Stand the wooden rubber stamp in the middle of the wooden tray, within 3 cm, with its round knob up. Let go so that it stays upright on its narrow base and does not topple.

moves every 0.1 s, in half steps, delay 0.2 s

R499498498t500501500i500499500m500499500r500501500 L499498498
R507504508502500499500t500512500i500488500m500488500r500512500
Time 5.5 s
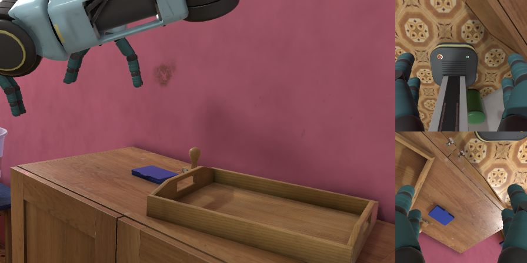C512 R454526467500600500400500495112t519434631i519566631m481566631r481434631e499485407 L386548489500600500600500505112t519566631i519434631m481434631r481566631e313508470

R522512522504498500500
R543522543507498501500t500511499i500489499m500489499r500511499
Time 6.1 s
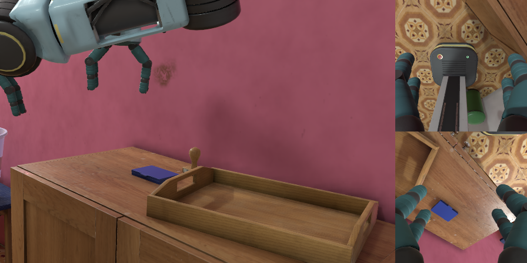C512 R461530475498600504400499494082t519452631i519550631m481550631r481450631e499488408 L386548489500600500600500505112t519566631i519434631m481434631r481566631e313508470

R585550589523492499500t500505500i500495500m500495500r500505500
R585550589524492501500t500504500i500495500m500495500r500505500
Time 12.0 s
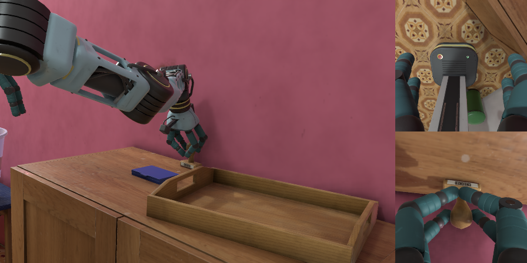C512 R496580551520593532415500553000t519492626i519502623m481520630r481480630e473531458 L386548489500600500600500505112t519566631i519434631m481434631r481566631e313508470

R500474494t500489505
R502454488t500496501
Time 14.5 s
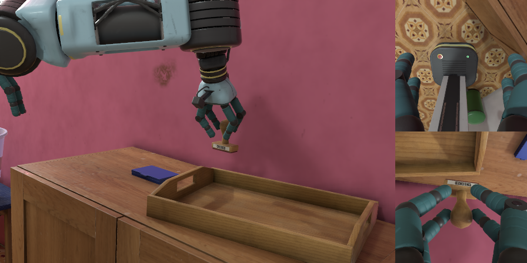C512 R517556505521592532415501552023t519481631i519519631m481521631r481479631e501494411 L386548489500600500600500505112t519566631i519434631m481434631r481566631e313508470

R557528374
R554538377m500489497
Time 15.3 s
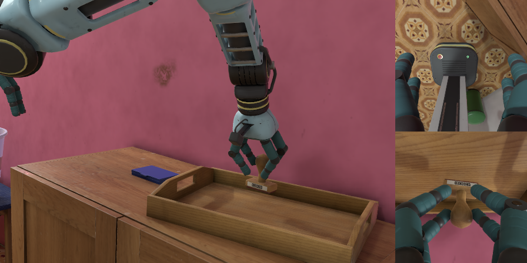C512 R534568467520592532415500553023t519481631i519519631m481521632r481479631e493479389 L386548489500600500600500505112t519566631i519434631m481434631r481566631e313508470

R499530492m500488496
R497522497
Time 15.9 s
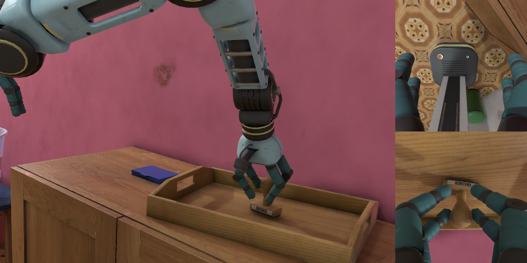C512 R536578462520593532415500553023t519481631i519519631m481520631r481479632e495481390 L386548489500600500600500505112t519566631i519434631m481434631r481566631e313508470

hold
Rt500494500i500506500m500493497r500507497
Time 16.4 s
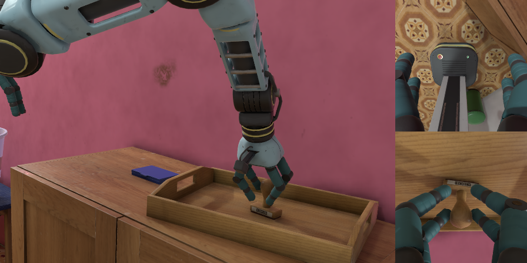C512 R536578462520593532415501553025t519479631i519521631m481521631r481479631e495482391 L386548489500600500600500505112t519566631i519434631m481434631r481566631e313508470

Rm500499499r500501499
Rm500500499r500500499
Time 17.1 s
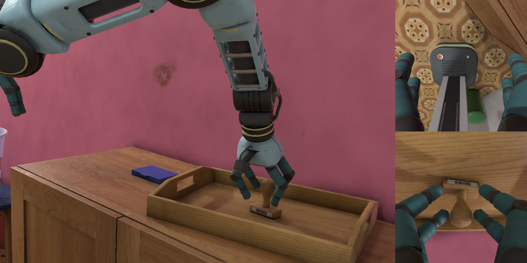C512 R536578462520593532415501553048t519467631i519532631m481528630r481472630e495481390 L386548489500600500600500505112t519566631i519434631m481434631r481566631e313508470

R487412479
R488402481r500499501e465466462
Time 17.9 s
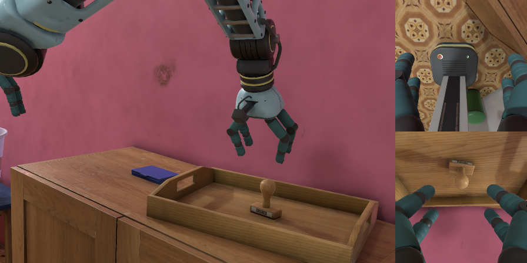C512 R533554458521593532415501553064t519460631i519540631m481540631r481460631e486472380 L386548489500600500600500505112t519566631i519434631m481434631r481566631e313508470

hold
hold
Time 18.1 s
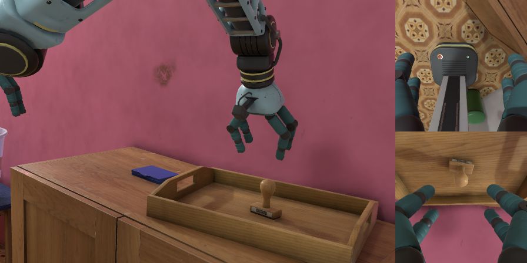C512 R533553458520593532415501553064t519460631i519540631m481540631r481460631e486472380 L386548489500600500600500505112t519566631i519434631m481434631r481566631e313508470

hold
hold
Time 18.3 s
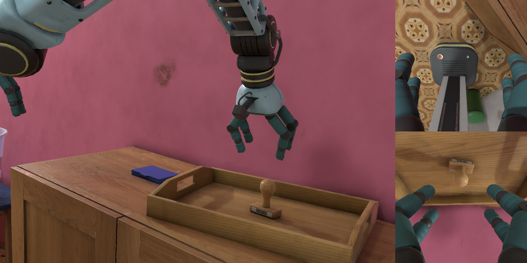C512 R533553458520593532415500553064t519460631i519540631m481540631r481460631e486472380 L386548489500600500600500505112t519566631i519434631m481434631r481566631e313508470

hold
hold
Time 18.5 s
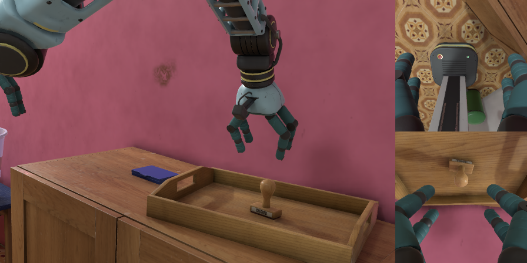C512 R533553458520593532415500553064t519460631i519540631m481540631r481460631e486472380 L386548489500600500600500505112t519566631i519434631m481434631r481566631e313508470

hold
hold
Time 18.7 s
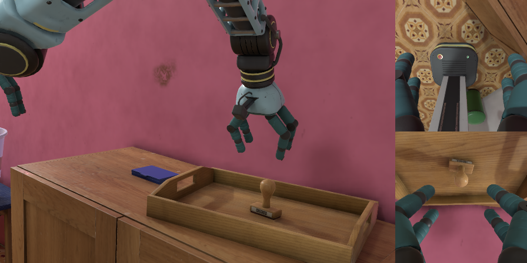C512 R533553458520593532415500553064t519460631i519540631m481540631r481460631e486472380 L386548489500600500600500505112t519566631i519434631m481434631r481566631e313508470

done
